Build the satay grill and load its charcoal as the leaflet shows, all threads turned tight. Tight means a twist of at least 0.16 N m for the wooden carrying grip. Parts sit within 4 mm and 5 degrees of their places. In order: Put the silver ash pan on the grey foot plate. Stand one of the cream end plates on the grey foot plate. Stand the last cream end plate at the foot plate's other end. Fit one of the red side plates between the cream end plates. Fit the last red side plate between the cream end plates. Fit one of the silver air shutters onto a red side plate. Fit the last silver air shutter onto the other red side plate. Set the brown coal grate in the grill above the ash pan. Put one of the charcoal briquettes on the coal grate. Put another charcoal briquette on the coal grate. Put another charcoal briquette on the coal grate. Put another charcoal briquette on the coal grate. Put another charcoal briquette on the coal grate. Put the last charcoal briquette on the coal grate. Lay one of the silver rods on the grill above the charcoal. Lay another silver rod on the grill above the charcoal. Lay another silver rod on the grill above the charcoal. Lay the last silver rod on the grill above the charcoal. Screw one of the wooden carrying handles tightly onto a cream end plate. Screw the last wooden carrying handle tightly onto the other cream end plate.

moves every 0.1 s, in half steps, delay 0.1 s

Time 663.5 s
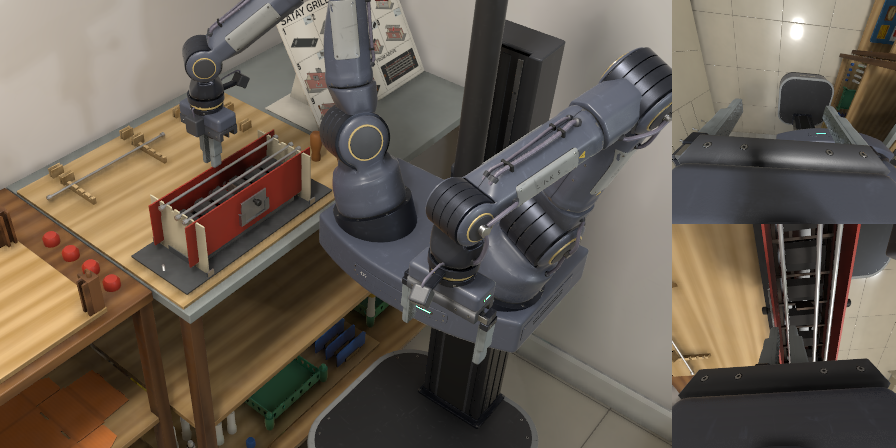C540 R433754606501600500577499436012e497647615 L541726463500600500423500564110e604648504

R401526539
R401528539
R401530539
R403532538
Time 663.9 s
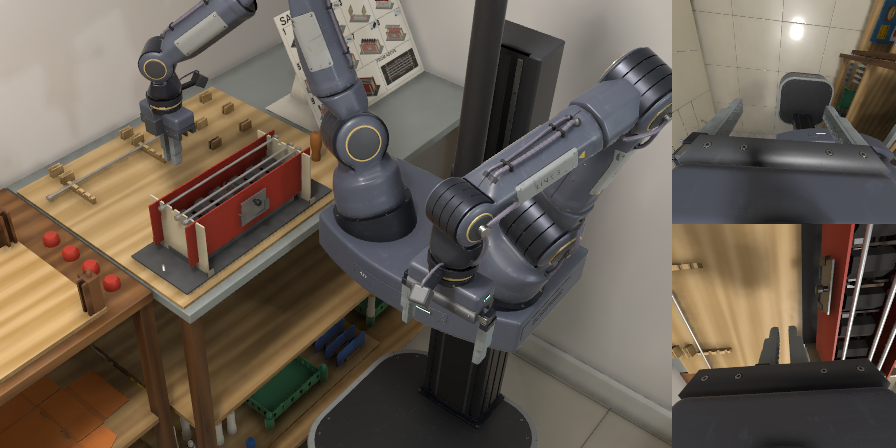C540 R415759613501600500577499436012e476652607 L541726463500600500423500564110e604648504

R405532538
R402534537
R404534536
R403536538
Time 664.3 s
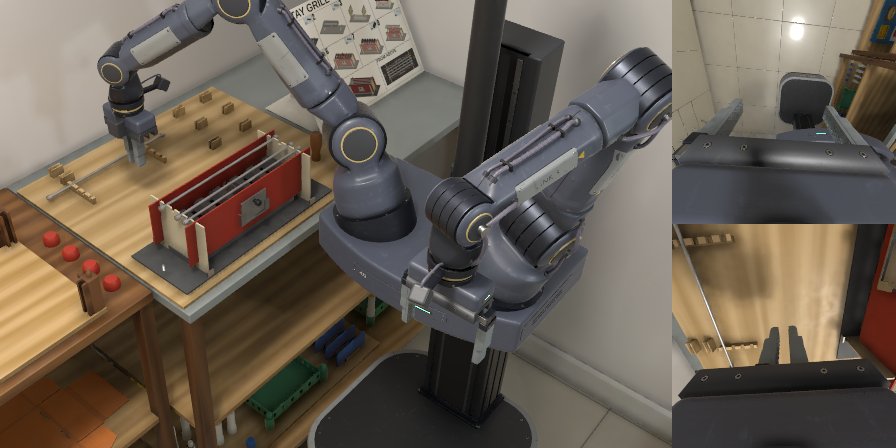C540 R394766620501600500577499436012e457664604 L540726463500600500423500564110e604648504

R405536538
R406536537
R407534534
R412532534
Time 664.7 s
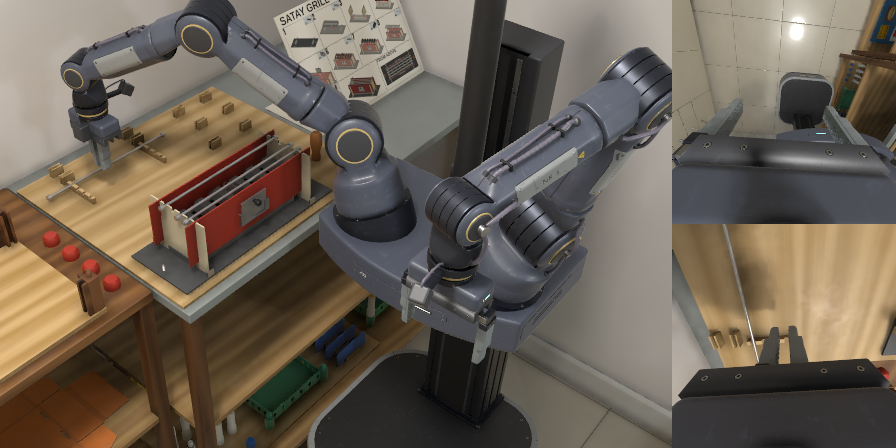C540 R372775629501600500577499436012e441683606 L540726463500600500423500564110e604648504

R432524526
R455516518
R478506509
hold
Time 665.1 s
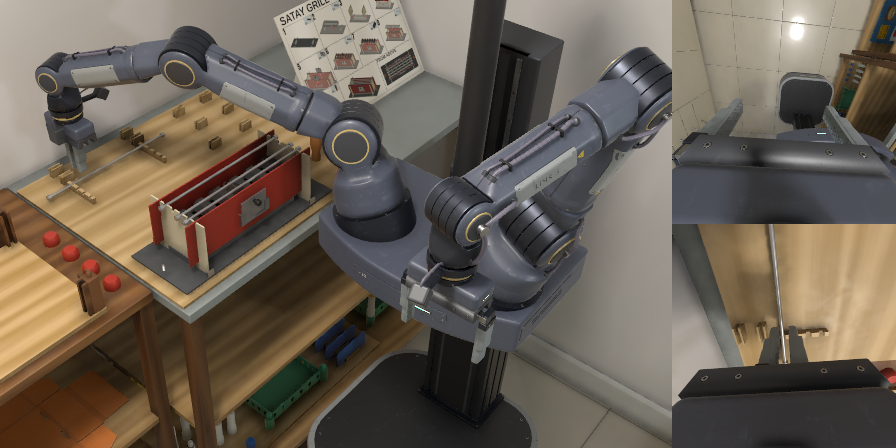C540 R363779632501600500577499436012e434698609 L540726463500600500423500564110e604648505

hold
hold
hold
hold
R504496500
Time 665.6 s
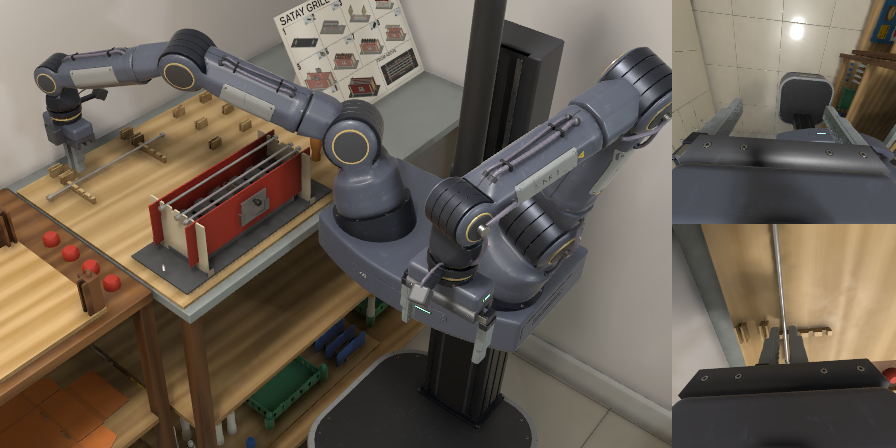C540 R363779632500600500577500436012e434698609 L540726463500600500423500564110e604648504

hold
R504496500
hold
hold
R514488515
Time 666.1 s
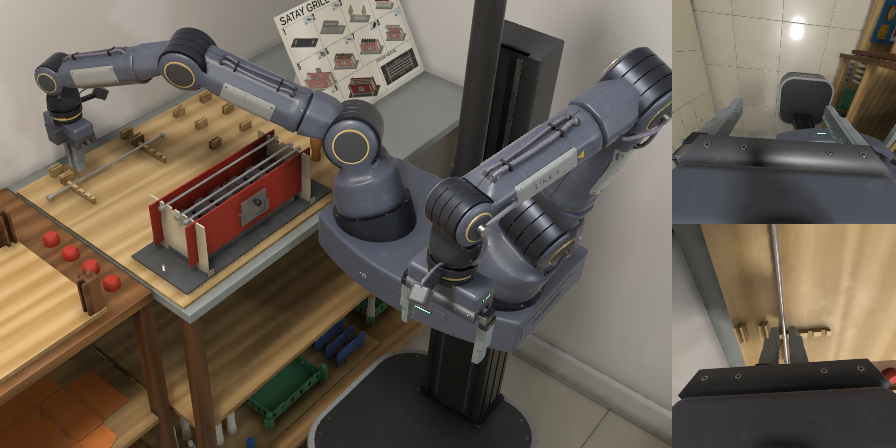C540 R363779632500600500577500436012e435697609 L540726463500600500423500564110e604648504

R530478532
R542476548
R547484552
R542504546e518478527
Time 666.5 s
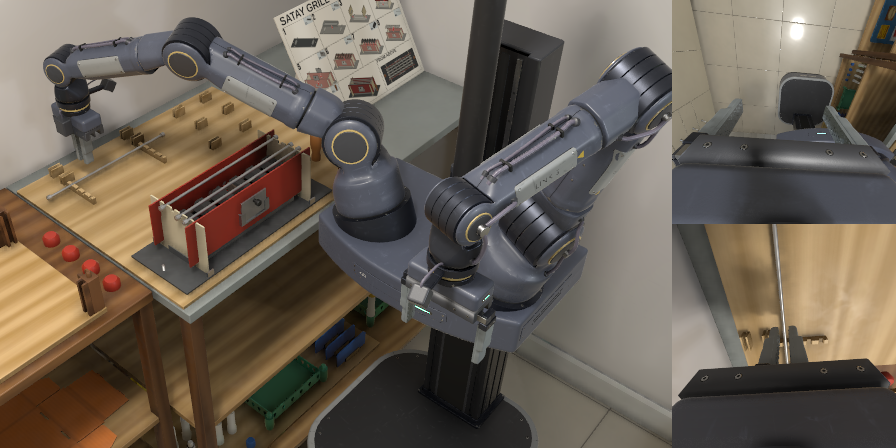C540 R369775639500600500577500436012e438690612 L541726463500600500423500564110e604648504

R533524537
R522542525
R514550513
R509546509
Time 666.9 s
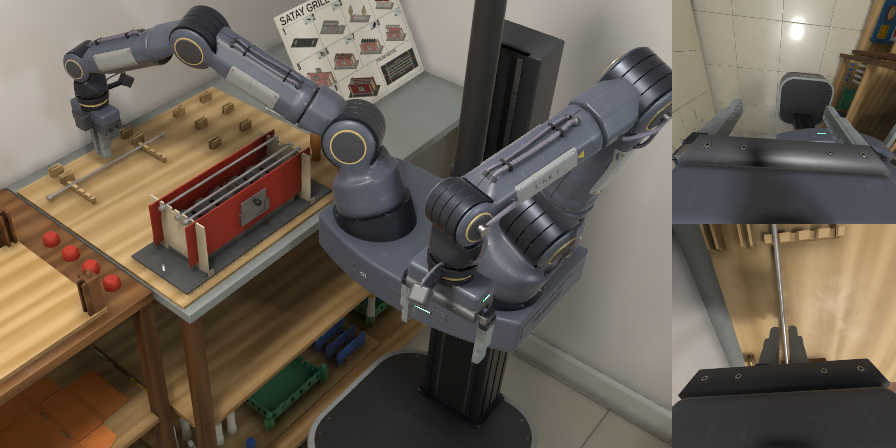C540 R375781646500600500577500436012e439691616 L540726463500600500423500564110e604648504

R505534504
R503516501
hold
hold
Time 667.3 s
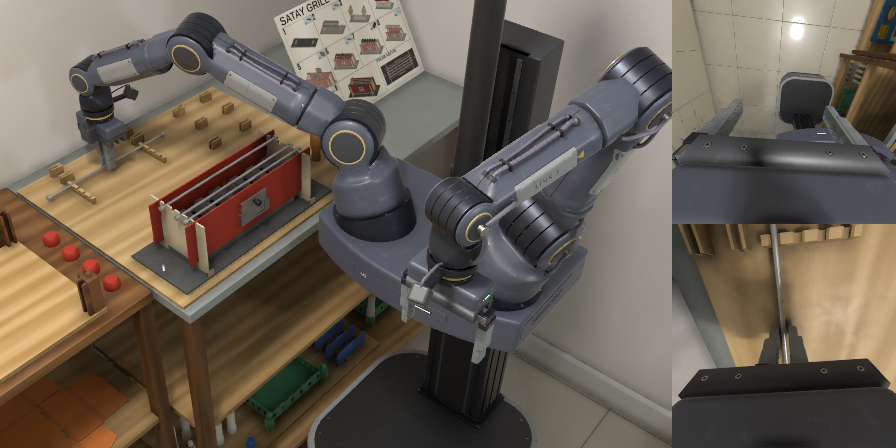C540 R375788647500600500577500436012e438693616 L540726463500600500423500564110e604648504

R503498501500502500488
hold
hold
hold
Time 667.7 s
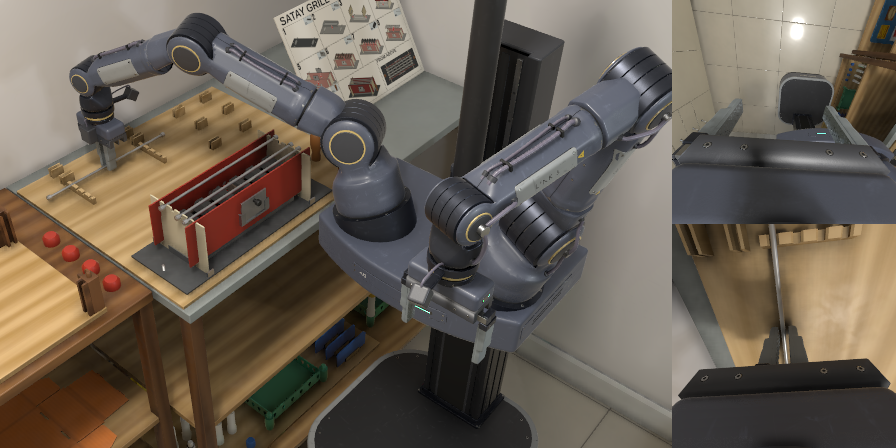C540 R376788647501600500576500435008e438693616 L540726463500600500423500564110e604648504

hold
hold
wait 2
R504470498
R507442496
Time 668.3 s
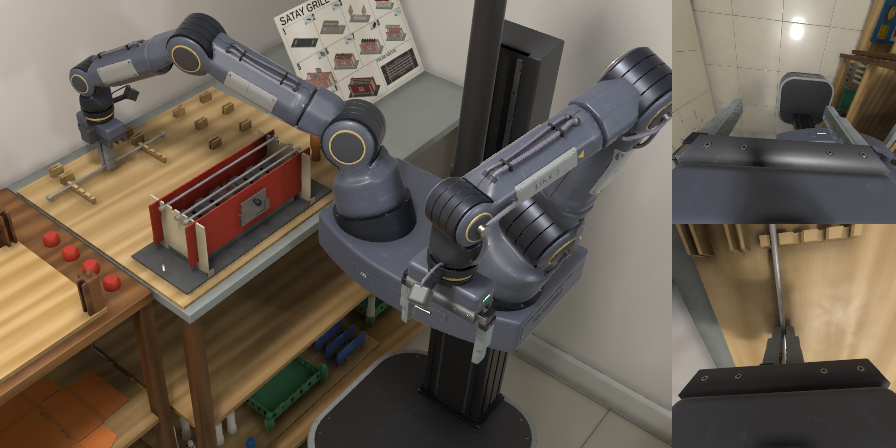C540 R376787647501600500576500436005e438692616 L540726463500600500423500564110e604648504

R520420487
R538416478
R557418466
R575428457
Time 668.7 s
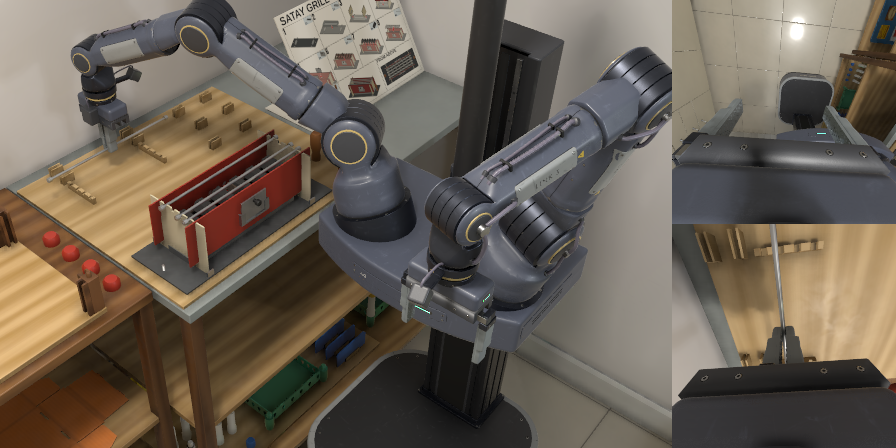C540 R382770642500600500576500435005e447677612 L540726463500600500423500564110e604648504

R585444452
R590456447
R593464445
R594468443
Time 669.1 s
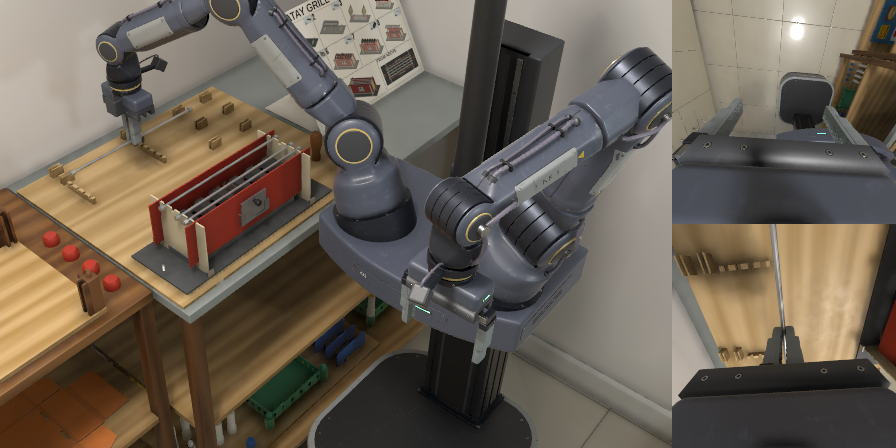C540 R400760631500600500576500436005e463660608 L540726463500600500423500564110e604648504

R597472444
R597478444
R597480444
R597480444
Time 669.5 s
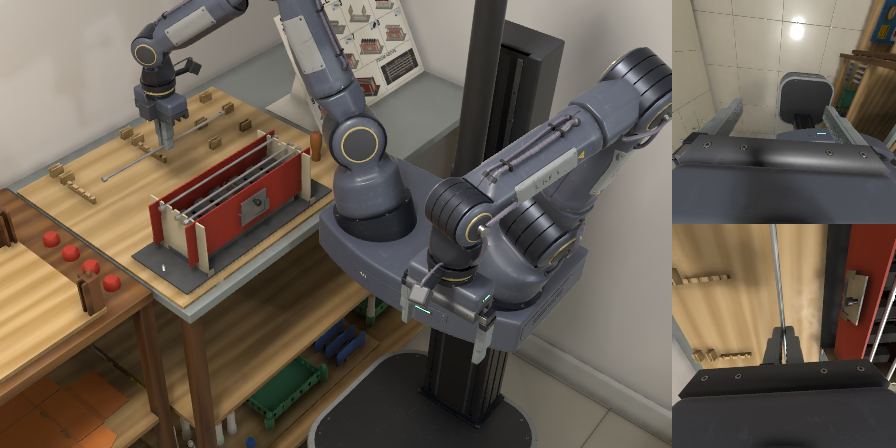C540 R420756620500600500576500435005e482650610 L541726463500600500423500564110e604648504

R598482441
R594484443
R595490445
R588494448
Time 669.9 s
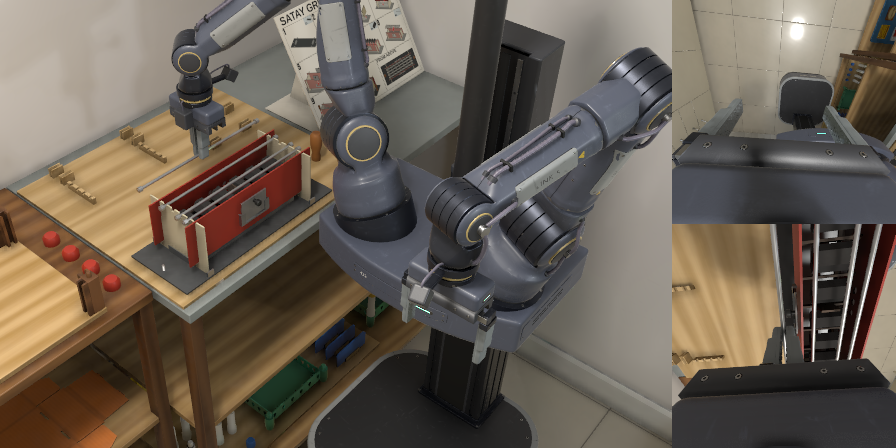C540 R440753608500600500576500436005e502647616 L541726463500600500423500564110e604648504

R568504461
R542510476
R518508491
R505502497
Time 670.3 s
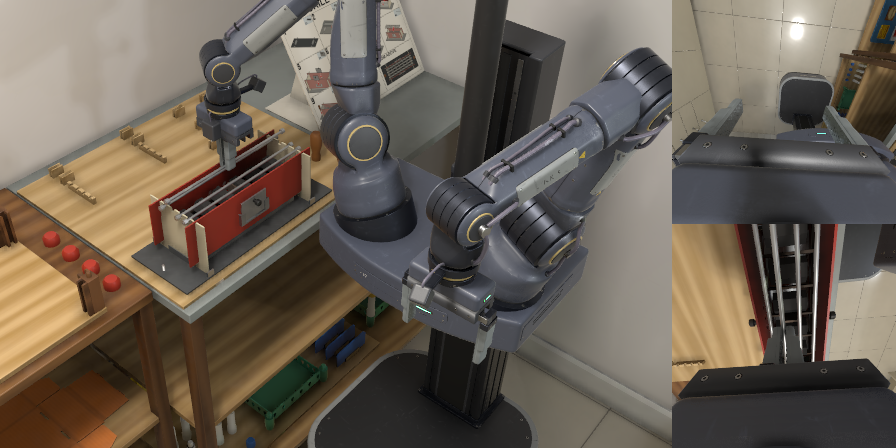C540 R450754602500600500576500436005e508647618 L541726463500600500423500564110e604648504

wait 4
R501500502
R501502502
hold
hold
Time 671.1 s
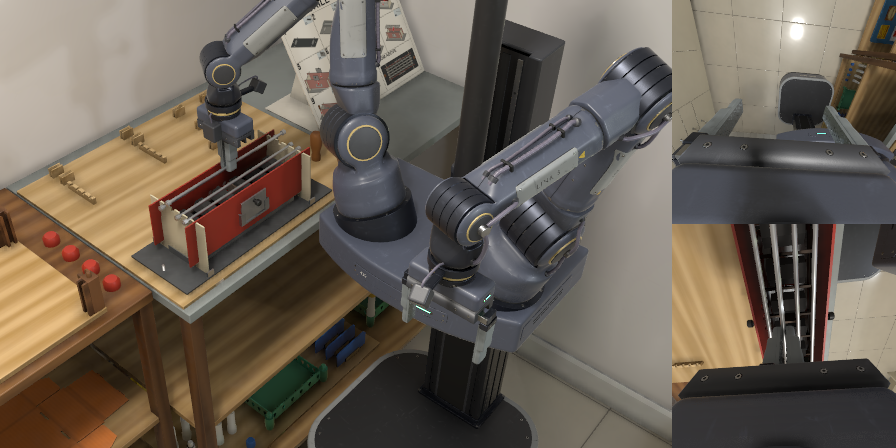C540 R450755602500600500576500435005e508647618 L541726463500600500423500564110e604648504

hold
R500510500
R500522500
R501528502
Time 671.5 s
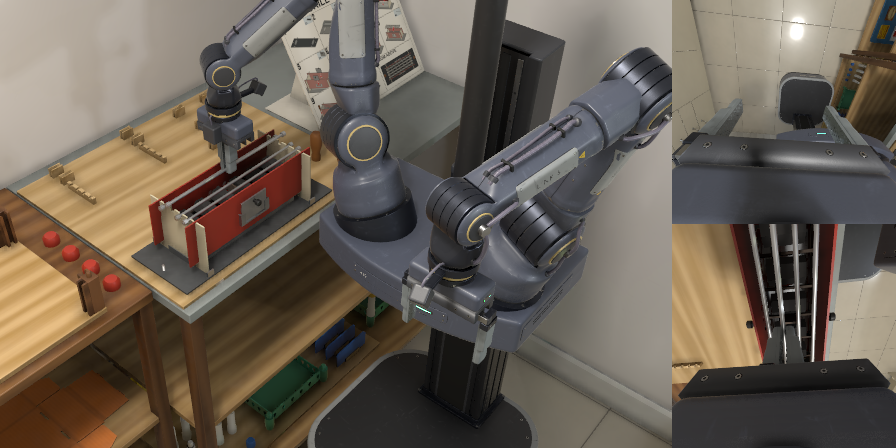C540 R449757602500600500576500435005e506647617 L541726463500600500423500564110e604648504

R501524502500498500500
R503514501
hold
hold
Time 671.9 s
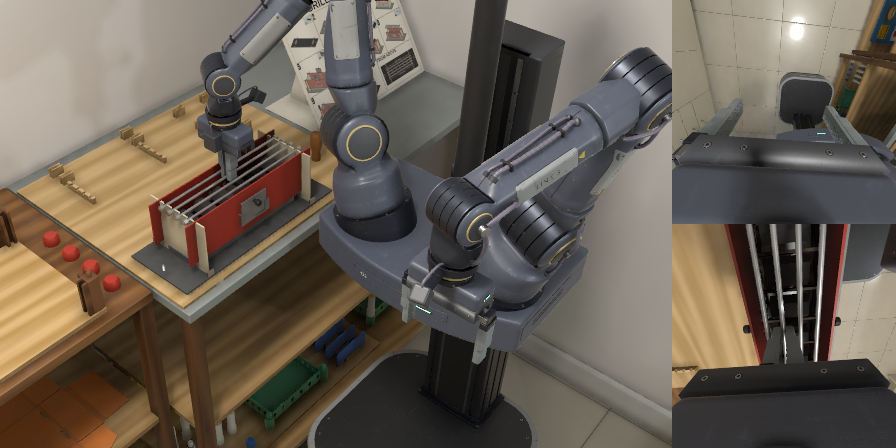C540 R449760602500600500577500436005e503647616 L541726463500600500423500564110e604648504

R503500501500500500510
R503500501500500500507
hold
R500500500
hold
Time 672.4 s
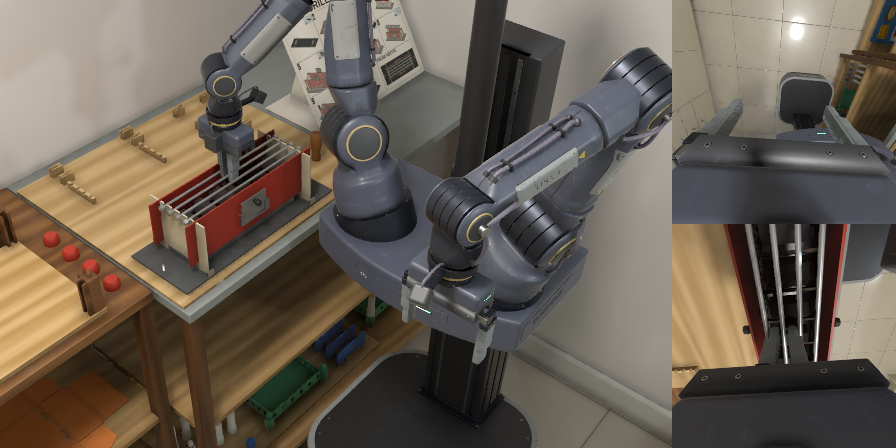C540 R450761602501600500577500436012e503647616 L541726463500600500423500564110e604648504

hold
hold
R501476502
R504454503500498500500
R512446514500486500500
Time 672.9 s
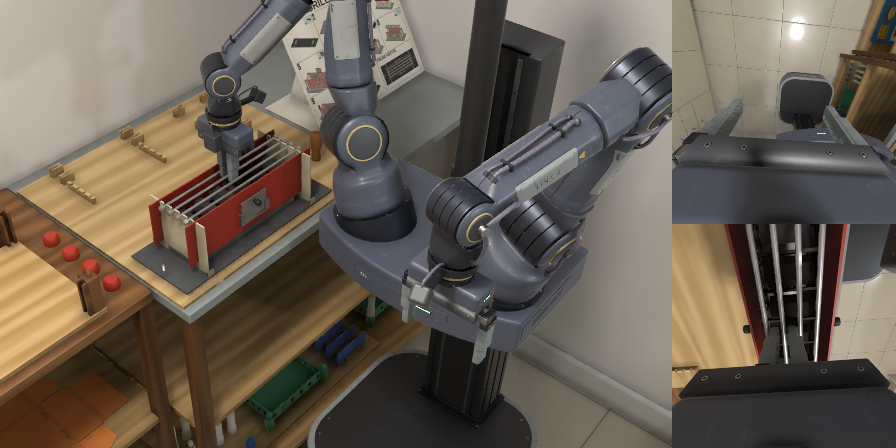C540 R449758602500600500577500436012e507647618 L541726463500600500423500564110e604648504

R524452528500472500534e564504515
R536466549500452500500
R548482563500436500500
R554496571500426500500
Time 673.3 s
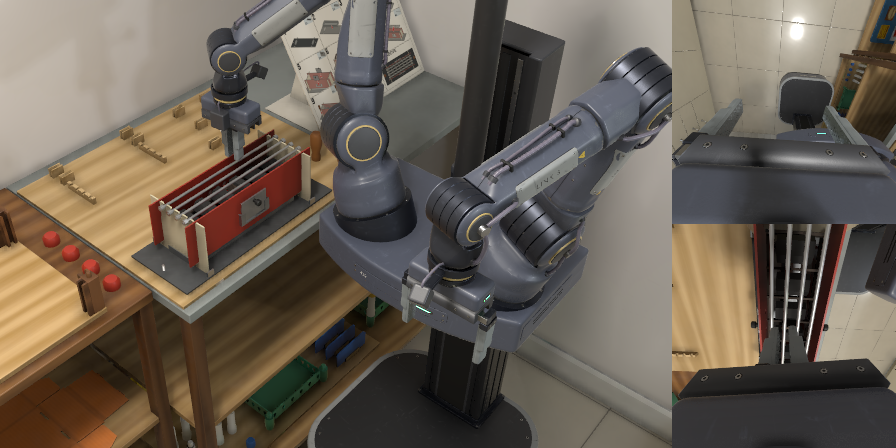C540 R455749609500600501591500458023e522649622 L541726463500600500423500564110e604648504

R555506573500424500500
R553510574500422500500e567532535
R557512576502420499500e570540541
R557514576502422499500e573546541
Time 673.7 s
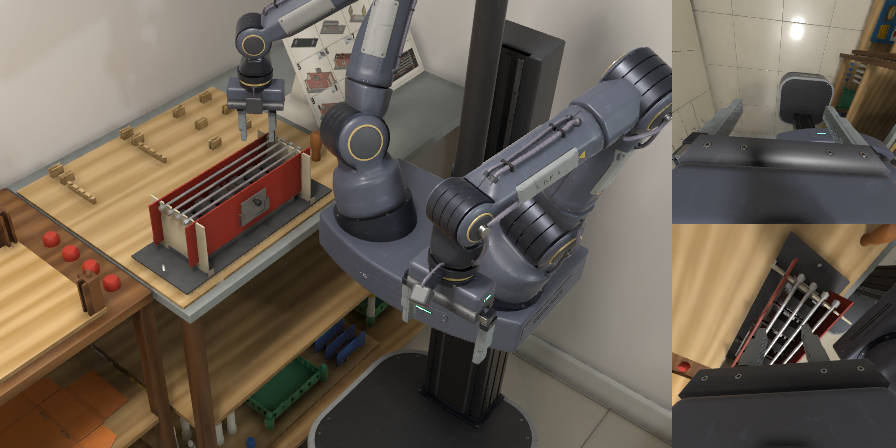C540 R466750624499600500599501512046e537655629 L541726463500600500423500564110e604648504

R554516576502424499500e570552541
R554518576502420499500
R554518576502422499500
R553522574502424499500
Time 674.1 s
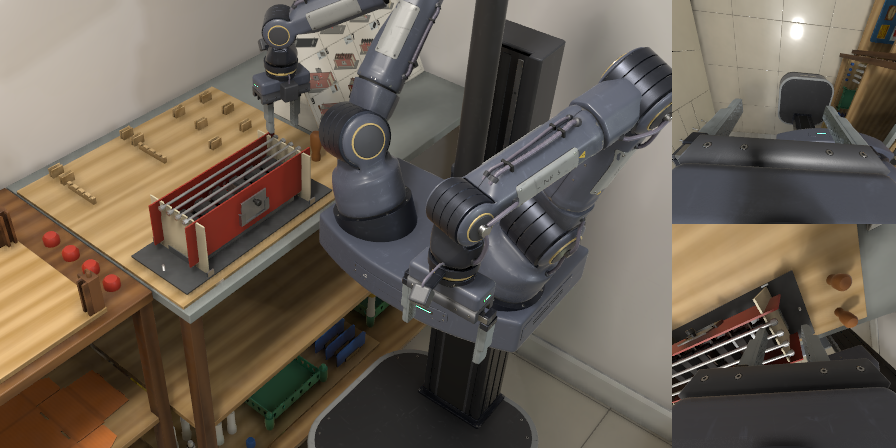C540 R478754640499600500578500563046e552668637 L541726463500600500423500564110e604648504

R553528574502424499500e565578530
R553538572502426499500
R548546568502430499500
R533546546502452499500
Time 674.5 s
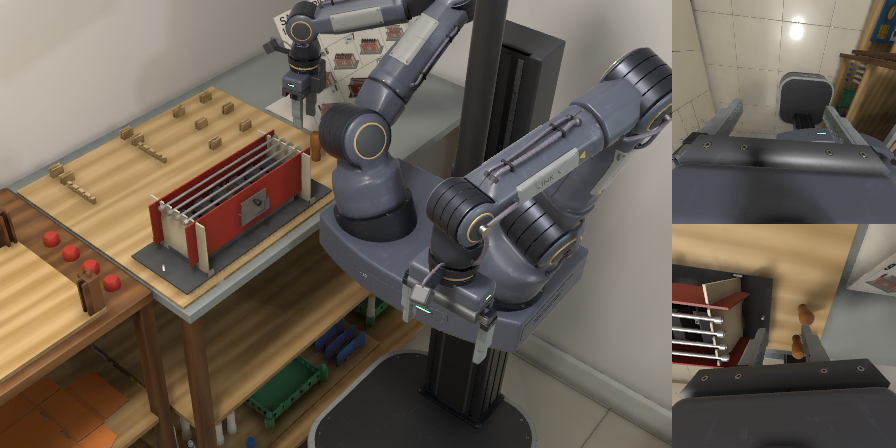C540 R489761655499600499534501594046e564684642 L541726463500600500423500564110e604648504

R517540525502474499500
R507524510
hold
hold
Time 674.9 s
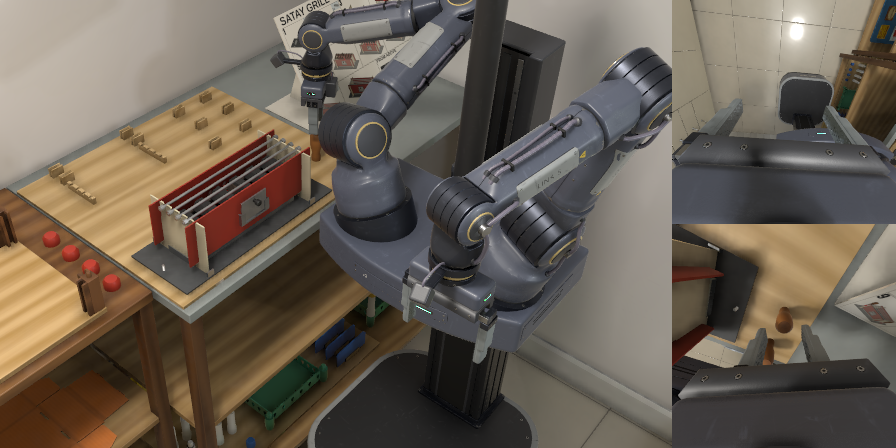C540 R492768660500600500517500599046e566688644 L541726463500600500423500564110e604648504

hold
hold
R500520500e499514512
R500542500
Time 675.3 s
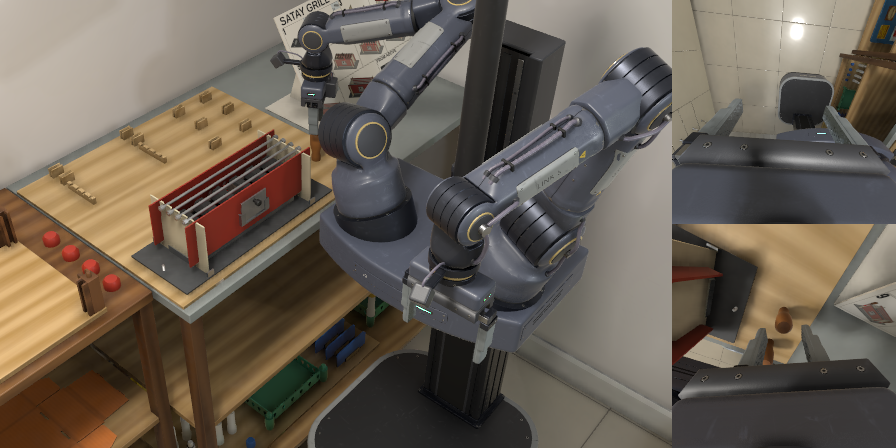C540 R492769660500600500517500598046e566688645 L541726463500600500423500564110e604648504

R500548500
R500540500
R500522500
R500506500
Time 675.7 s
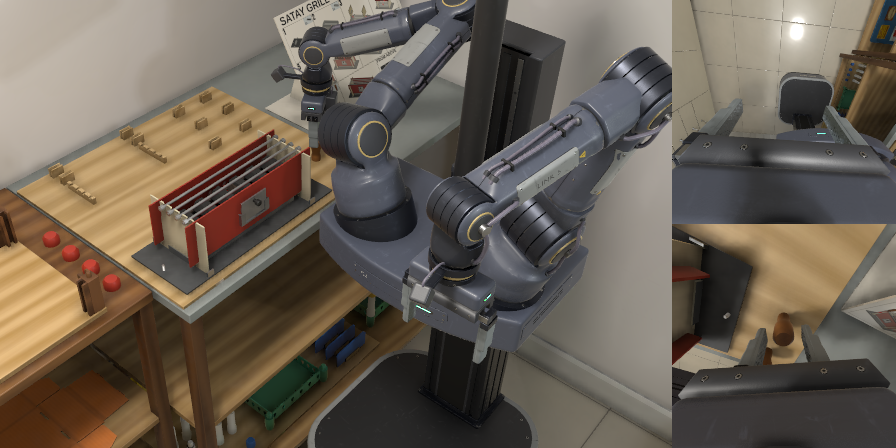C540 R492777660500600500517500598046e565691648 L541726463500600500423500564110e604648504

hold
R500500500500500500460
R500500500500500500460
R500498500500500500460
hold
R500498500500500500465
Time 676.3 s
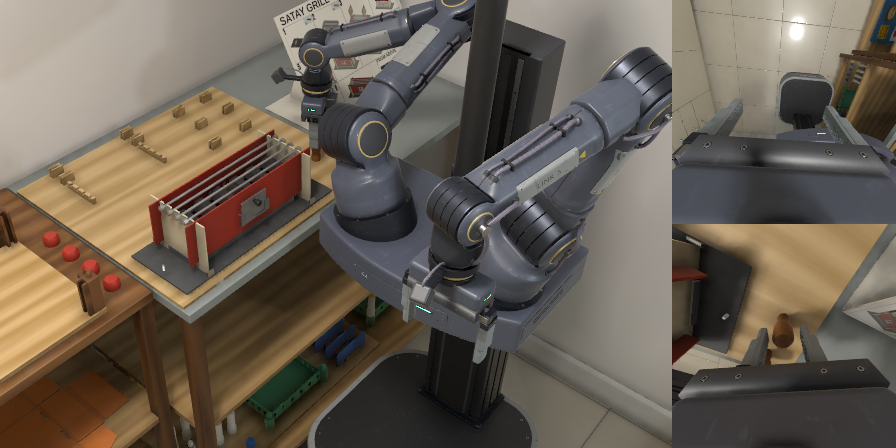C540 R492777660500600500517500598028e565691648 L541726463500600500423500564110e604648504

R500500500
hold
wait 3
R498476496500494500500
R498454492500484500500
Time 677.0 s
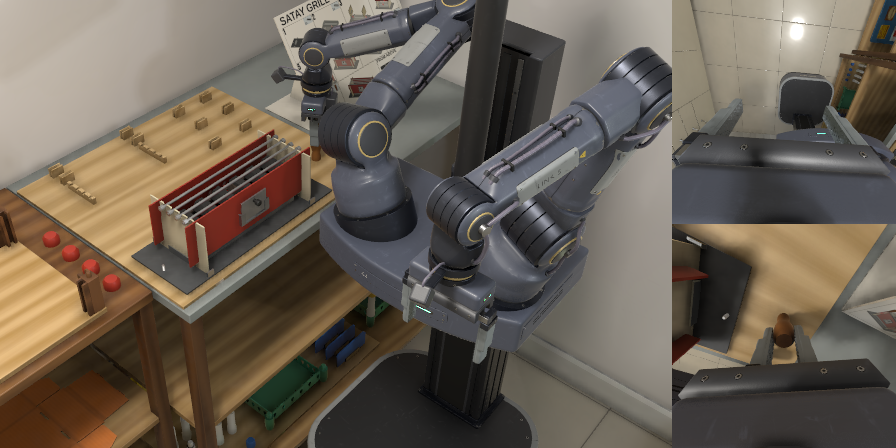C540 R492776660500600500516500599026e565691648 L541726463500600500423500564110e604648504

R494452483500464500500e507494487
R489466474500446500500e505510502
R485480467500430500500e501516511
R485490463500422500500e493510513
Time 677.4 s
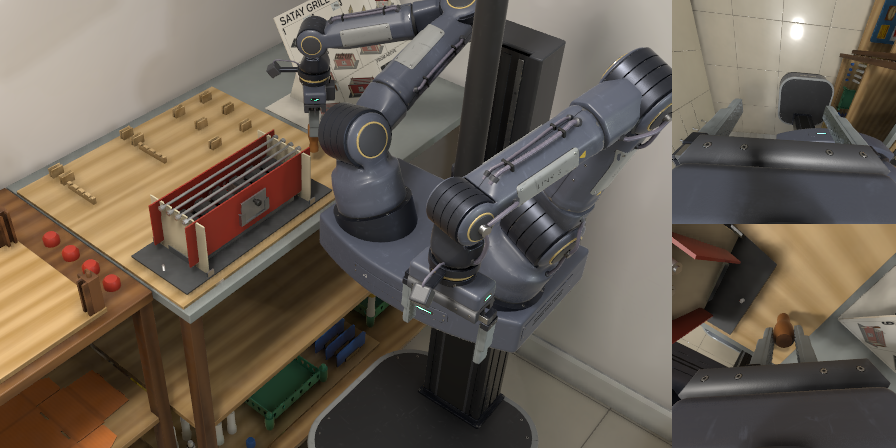C540 R490768655500600500480500598026e566691647 L541726463500600500423500564110e604648504

R485498463500418500500e486492507
R485502463500418500500
R484504461500418500500
R483504462498418501500
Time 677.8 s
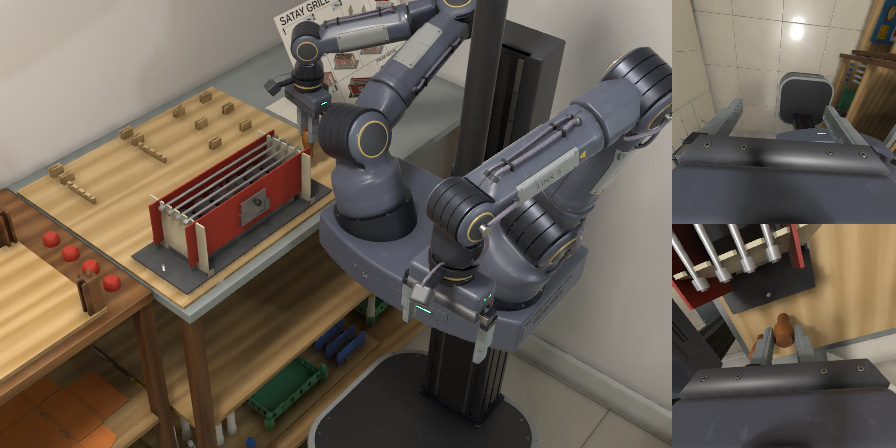C540 R487768647500600500428500570026e563691650 L541726463500600500423500564110e604648504

R485504463500420500500e481526530
R486504464500424500500
R488504472500438500500e480502517
R493502481500458500500e483480502
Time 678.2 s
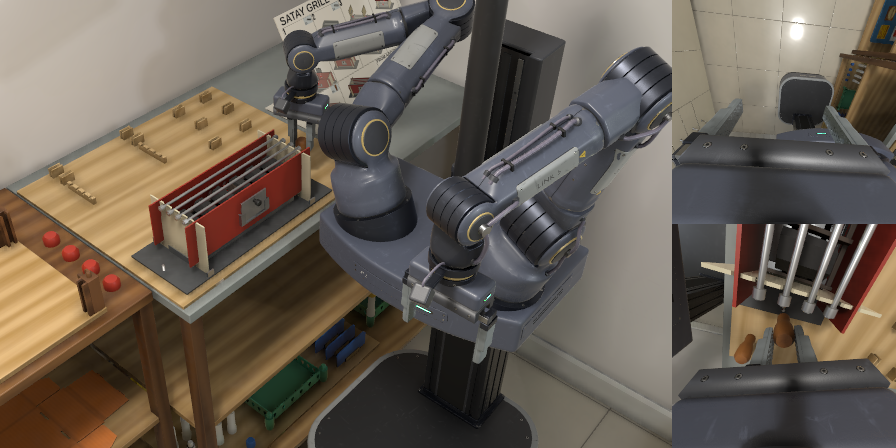C540 R484769640500600500403500524026e559695655 L541726463500600500423500564110e604648504

R496500488500478500500e489480497
Re496492497
R500500500
hold
R500502500500500500500
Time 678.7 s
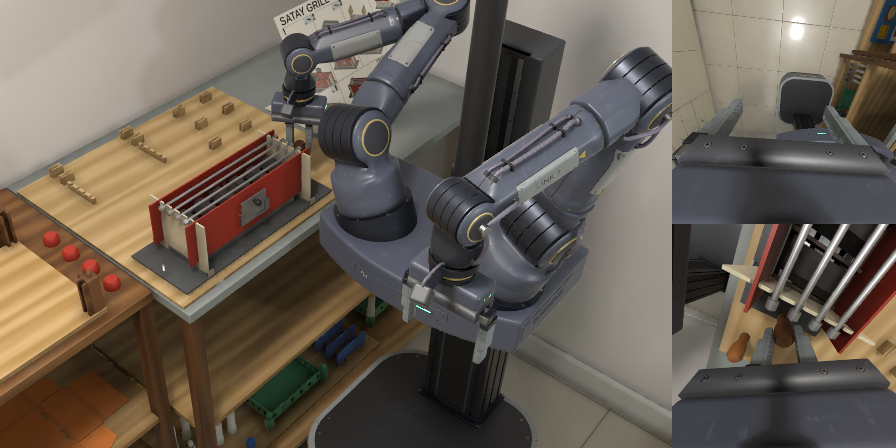C540 R484769638500600500401500514026e558692655 L541726463500600500423500564110e604648504

R500510500
R500520500
R500524500
R500522500
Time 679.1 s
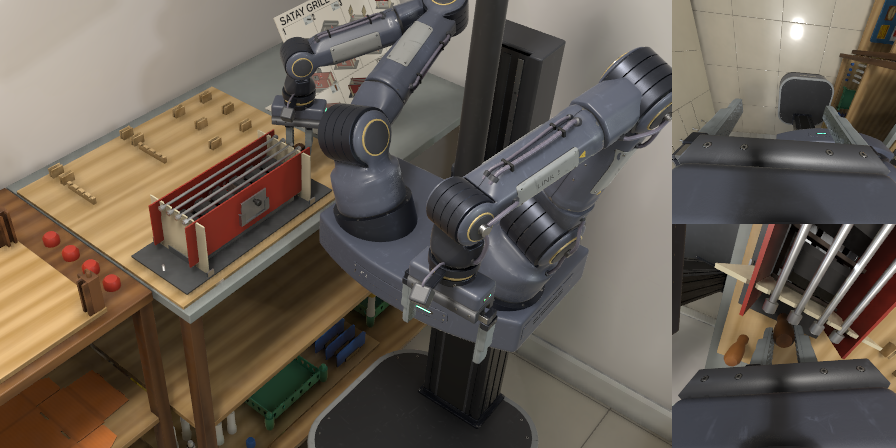C540 R484773638500600500401500514026e557693656 L541726463500600500423500564110e604648504

hold
hold
R500502500
hold
R500502500500508500500
